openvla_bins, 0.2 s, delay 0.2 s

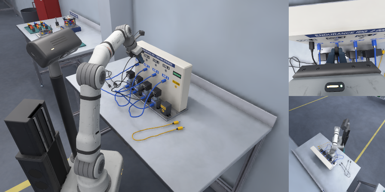R -20 -210 1275, 39 53 75, 62 45 -64, 13. Base. Camera 811, 0 -81 -58

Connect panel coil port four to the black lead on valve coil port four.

130 128 129 128 128 128 0 128 128 128
